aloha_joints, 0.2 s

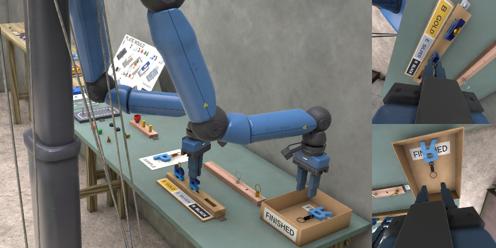R joints 17 16 78 0 -94 -17, 515 -350 118, 0 0 -100, -1 -100 0, 34. L joints -48 1 91 0 -93 158, 322 -55 86, 0 0 -100, 94 33 0, 10. Torso joints 830. Base. Camera -550 -1223 860, 53 75 -38, 83 -56 5
[-0.841, 0.020, 1.596, 0.002, -1.617, 2.750, 0.11, 0.299, 0.278, 1.364, 0.001, -1.638, -0.294, 0.37, 0.830, 0.000, 0.000, 0.000]

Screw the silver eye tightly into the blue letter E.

[-0.841, 0.020, 1.594, 0.002, -1.616, 2.928, 0.01, 0.299, 0.278, 1.363, 0.001, -1.638, -0.294, 0.36, 0.830, 0.000, 0.000, 0.000]
